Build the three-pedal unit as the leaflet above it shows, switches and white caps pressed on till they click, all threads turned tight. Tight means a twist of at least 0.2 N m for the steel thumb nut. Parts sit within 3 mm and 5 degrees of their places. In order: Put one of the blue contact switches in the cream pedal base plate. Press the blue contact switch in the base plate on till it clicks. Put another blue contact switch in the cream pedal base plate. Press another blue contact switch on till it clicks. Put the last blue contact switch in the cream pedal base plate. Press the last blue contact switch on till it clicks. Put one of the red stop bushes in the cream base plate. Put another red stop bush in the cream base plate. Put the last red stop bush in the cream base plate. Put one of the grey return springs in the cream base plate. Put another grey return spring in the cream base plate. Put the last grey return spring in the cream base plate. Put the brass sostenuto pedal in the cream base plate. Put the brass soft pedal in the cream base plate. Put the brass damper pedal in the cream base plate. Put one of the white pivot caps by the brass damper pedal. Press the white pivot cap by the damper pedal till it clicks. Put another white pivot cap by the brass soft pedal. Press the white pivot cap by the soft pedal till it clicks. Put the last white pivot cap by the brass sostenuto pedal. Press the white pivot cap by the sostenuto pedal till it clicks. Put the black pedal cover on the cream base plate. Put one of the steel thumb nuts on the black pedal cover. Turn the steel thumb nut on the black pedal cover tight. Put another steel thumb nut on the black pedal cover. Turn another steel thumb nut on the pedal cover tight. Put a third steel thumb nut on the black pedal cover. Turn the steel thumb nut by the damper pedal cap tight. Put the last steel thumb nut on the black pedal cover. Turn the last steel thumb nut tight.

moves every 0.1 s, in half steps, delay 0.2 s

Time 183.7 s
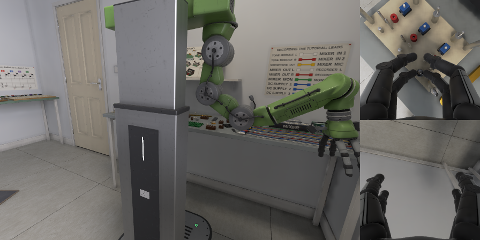C514 R639569381518598490523505597126t518426647i518574647m482574647r482426647e566541419 L387569617484587547595500532010t518514646i518487647m482486647r482514646e429536521

L500510500
L499512498
L501512497
L501508497
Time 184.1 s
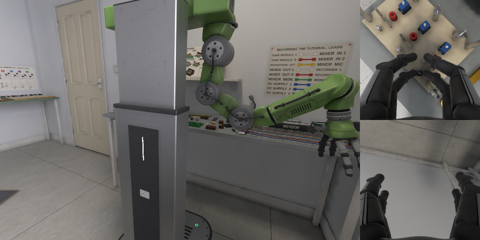C514 R639569381518598490523505597126t518426647i518574647m482574647r482426647e566541419 L387571617484587547595500533010t518514646i518487647m482486647r482514646e429536520

hold
hold
hold
Lt500506500i500494500m500502497r500497498
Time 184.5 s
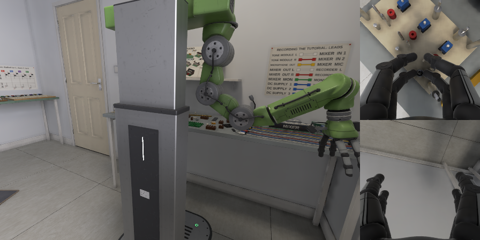C514 R639569381518598490523505597126t518426647i518574647m482574647r482426647e566541419 L387573617484587547595500532011t519514647i518487647m482486647r482514646e429537520

Lt500507500m500500497r500499498
Lt500507500m500499498r500500498
Lt500502500i500497500m500499499r500500499
L499492498t500499500m500498500r500501500
L499486498r500502500
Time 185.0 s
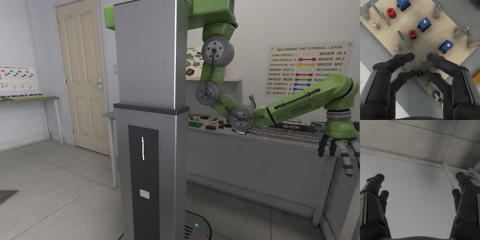C514 R639569381518598490523505597126t518426647i518574647m482574647r482426647e566541419 L387573617484587547595500533023t519521647i518482647m482485645r482515645e429537520

L499480498m500497502r500503501
L499476498r500504501
L502476499
L504476502
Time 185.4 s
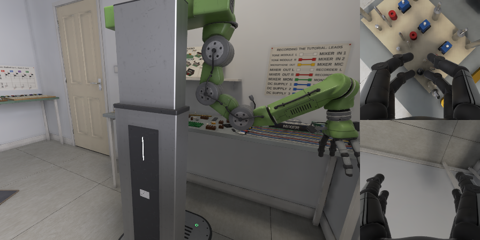C514 R639569381518598490523505597126t518426647i518574647m482574647r482426647e566541419 L387571617484587547595500533023t519520647i518480647m482483645r482516645e429536520

L517476508t500501500i500499500m500498500r500502501
L540476516503500501500
L561482526m500499500
L581486534506500501500
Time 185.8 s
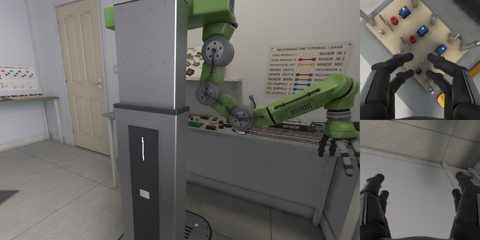C514 R639569381518598490523505597126t518426647i518574647m482574647r482426647e566541419 L389566618484587547595500532023t519520647i518480647m482481647r482519646e429535521

L592492539506500501500
L595496540506500501500
L596496541506500501500
L596498541506502501500
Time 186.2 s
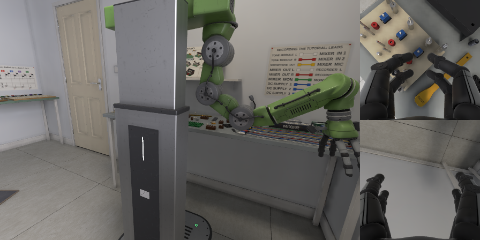C514 R639569381518598490523505597126t518426647i518574647m482574647r482426647e566541419 L405563625483585550595500533025t519520647i518480647m482480647r482520647e436535524

L596498541506502501500
L597496540506500501500
L597496540506500501500
L596496541507500503500
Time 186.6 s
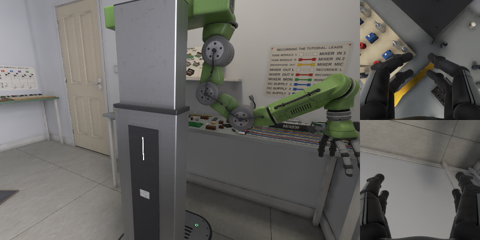C514 R639569381518598490523505597126t518426647i518574647m482574647r482426647e566541419 L426562634482583553595500532025t519520647i518479647m482480647r482520647e445534528

L595498540506500501500
L592498539506502501500
L585498536508502502500
L576500530512500504500
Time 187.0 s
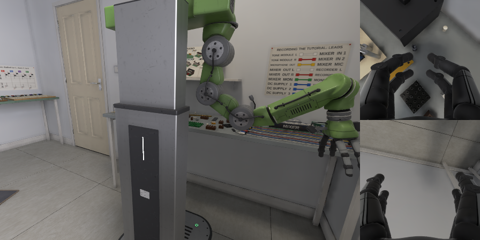C514 R639569381518598490523505597126t518426647i518574647m482574647r482426647e566541419 L447562643481581556594500533025t519520647i518479647m482480647r482520647e454530533

L559506523511500502500
L535514512503500501500
L513518505496502498500
L501518502496502498500
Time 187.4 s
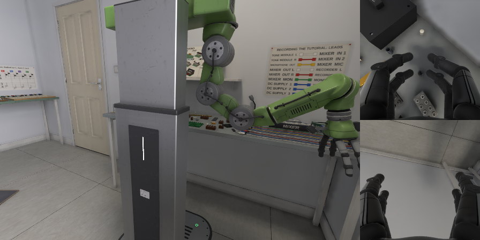C514 R639569381518598490523505597126t518426647i518574647m482574647r482426647e566541419 L464563650479576561595500533025t519521647i518479647m482480647r482520647e462527537

L496514501
L497504499499500498500
hold
hold
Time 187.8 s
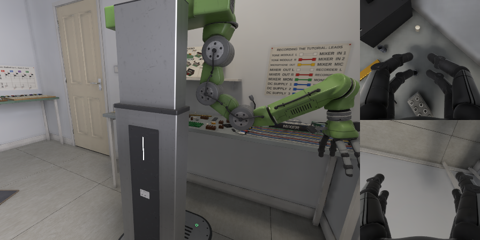C514 R639569381518598491523505597126t518426647i518574647m482574647r482426647e566541419 L466567651480578559595500532025t519521647i518479647m482480647r482520647e463526538

hold
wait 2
L496500498
hold
hold
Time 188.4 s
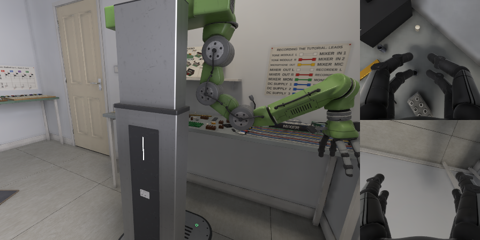C514 R639569381518598491523505597126t518426647i518574647m482574647r482426647e566541419 L466567651480578559595500532025t519521647i518479647m482480647r482520647e463526539

L497498499
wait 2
L496498498499504498500
L494498499497508499500
L490498500493516497500
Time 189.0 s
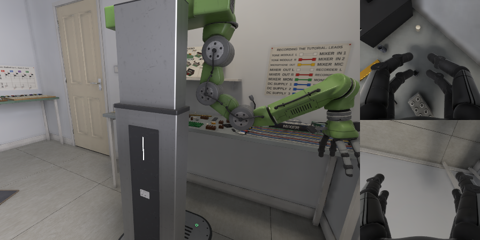C514 R639569381518598491523505597126t518426647i518574647m482574647r482426647e566541419 L466567651481578559595500532025t519521647i518479647m482480647r482520647e463526539

L489500498489522498500
L487510499486520497500
L491522501485514496500
L496532501488506496500
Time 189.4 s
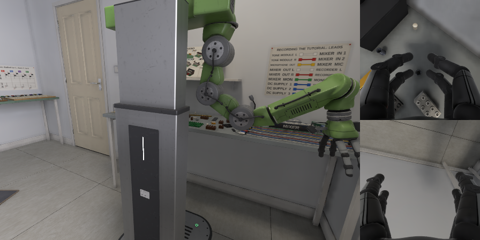C514 R639569381518598491523505597126t518426647i518574647m482574647r482426647e566541419 L464567651488582556598500520025t519521647i518479647m482480647r482520647e460525539

L497534499492502498500
L499526498
L499516498
L499508498
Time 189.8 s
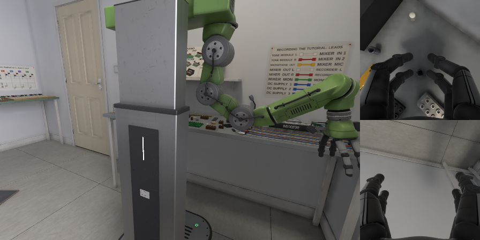C514 R639569381518598491523505597126t518426647i518574647m482574647r482426647e566541419 L463574651492587549599500515025t519521647i518479647m482480647r482520647e459522543

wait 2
Lt500497500i500503500m500503500r500496500
Lt500495500i500505500m500505500r500494500
Lt500495500i500505500m500505500
Lt500498500i500502500m500502500r500498500
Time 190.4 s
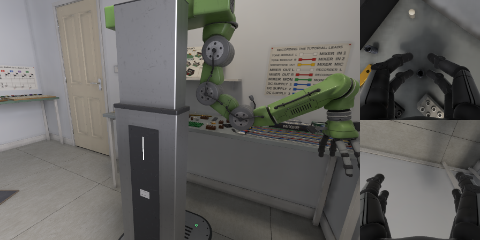C514 R639569381518598491523505597126t518426647i518574647m482574647r482426647e566541419 L463576651492586550599500515024t519520647i518480647m482480647r482520647e459522543

Lt500496499i500507498m500506498r500493498
Lt500491497i500514495m500513495r500485494
Lt500486494i500520491m500520491r500479490
Li500516492m500520491r500480490
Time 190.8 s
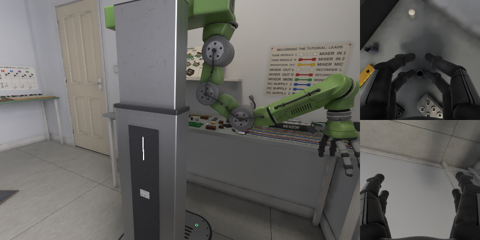C514 R639569381518598491523505597126t518426647i518574647m482574647r482426647e566541419 L463576651492586550599500515014t519515646i518485646m482484646r482515647e459522543

L499496498t500506503i500491504m500501501r500501501
L499488498r500502501
L499478498
L499464496506500501500
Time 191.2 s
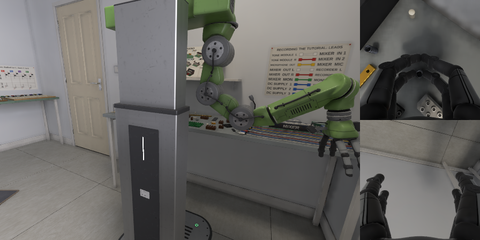C514 R639569381518598491523505597126t518426647i518574647m482574647r482426647e566541419 L463576651492586550599500515000t519508644i518495643m482486646r482512646e459522543

L499456496511500502500m500502500
L499462496511500502500m500502500
L499472498508500502500m500503500r500498500
L499484498506500501500m500503499r500498499
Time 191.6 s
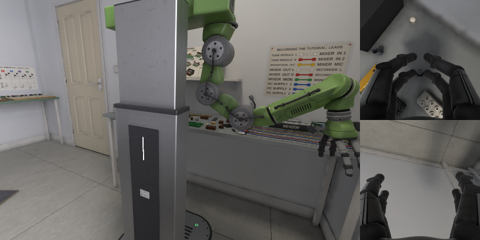C514 R639569381518598490523505597126t518426647i518574647m482574647r482426647e566541419 L463569651492584553599500515011t519514647i518487647m482485647r482515647e459523541

Lr500497499
hold
hold
L494496492m500503499r500496499
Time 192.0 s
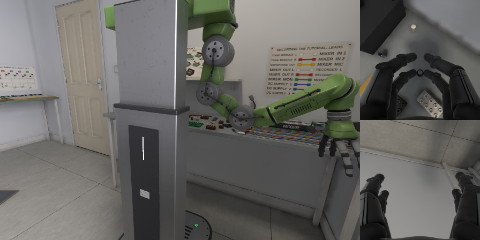C514 R639569381518598491523505597126t518426647i518574647m482574647r482426647e566541419 L464565651491582557599500515011t519514647i518486647m482486647r482515647e459525539

L489492481m500503498
L481490465
L475484449
L467480430r500495498
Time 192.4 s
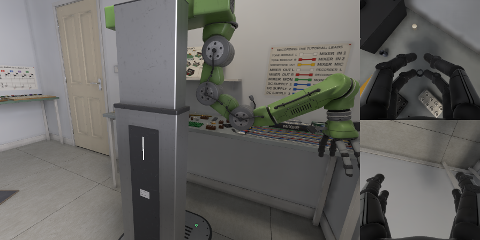C514 R639569381518598490523505597126t518426647i518574647m482574647r482426647e566541419 L463565649491582557599500515011t519514647i518486647m482486647r482515647e458526538

L459476419
L456476414
L457476411
L457476411
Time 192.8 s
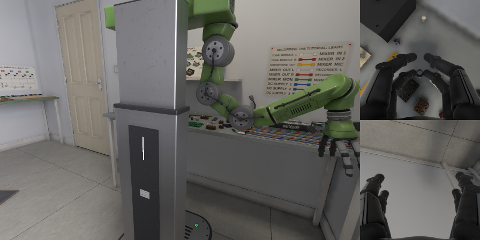C514 R639569381518598490523505597126t518426647i518574647m482574647r482426647e566541419 L456560635491581557599500515011t519514647i518486647m482486646r482514647e455534527

L457474411
L457474411m500504499r500495499
L455474409
L455476412
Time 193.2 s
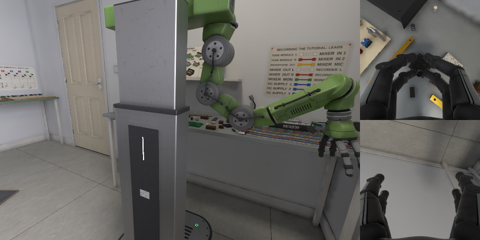C514 R639569381518598491523505597126t518426647i518574647m482574647r482426647e566541419 L447555617491581558599500515011t519514647i518486647m482486646r482514647e451540512

L457478415r500495498
L464480425m500505499
L470482441
L477488460
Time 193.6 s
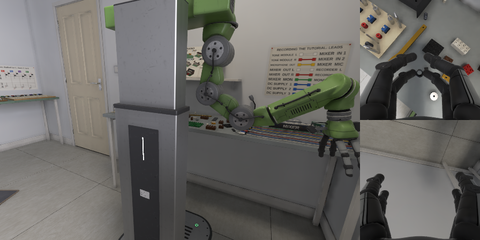C514 R639569381518598491523505597126t518426647i518574647m482574647r482426647e566541419 L438550598491581558599500515011t519514647i518486647m482485647r482514647e448542499

L486494476m500506498
L492498488
hold
Lm500506498
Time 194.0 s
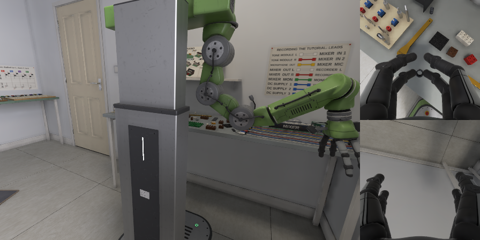C514 R639569381518598491523505597126t518426647i518574647m482574647r482426647e566541419 L433547589491581557599500515011t519514647i518486647m482485647r482514647e448542492

hold
hold
R499496498 L499502498m500506498
R499488498e500490500 Lr500495498e501498497
R497482499e500482500 Le501492494
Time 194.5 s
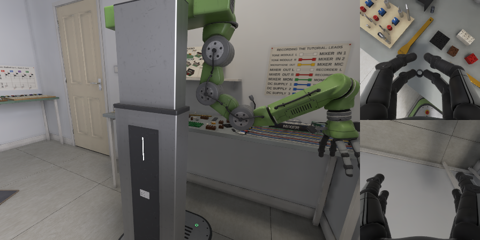C514 R639569381518598491523505597126t518426647i518574647m482574647r482426647e566541419 L433547588491582557599500515011t519514647i518486647m482486647r482514647e448542492

R498476501e498474501 Lm500507498e502486489
R498470501e498470501 Lm500507497e503482486
R499466498e500468500 Le503482486
R499464498e502468499 Lr500494498e503484486
